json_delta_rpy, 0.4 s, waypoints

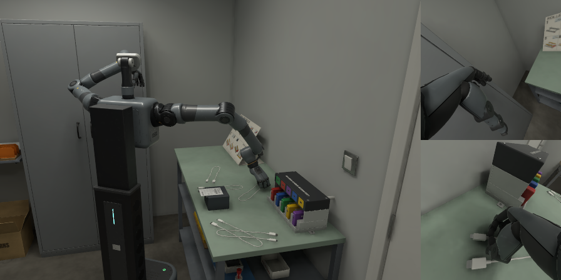R 294 -709 871, 32 -12 -94, -72 -68 -16, 0, tips 16 37 107, 24 50 109, 6 44 72, -13 40 64. L 521 207 1385, 0 0 -100, -100 0 0, 96, tips 17 13 122, 29 -106 123, 6 -107 125, -18 -107 121. Base. Camera -1366 -861 1668, 92 27 -30, 28 -96 1

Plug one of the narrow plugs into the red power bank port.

{"right": {"position": {"x": -0.1, "y": -0.2, "z": 36.9}, "thumb": {"thumb_x": 3.5, "thumb_y": 15.9, "thumb_z": -7.8}, "index": {"index_x": -1.0, "index_y": -14.9, "index_z": -10.2}, "middle": {"middle_x": 0.0, "middle_y": 0.1, "middle_z": -4.7}, "ring": {"ring_x": 0.0, "ring_y": 0.0, "ring_z": -4.7}}, "left": {"position": {"x": -0.2, "y": 0.4, "z": -0.1}}}
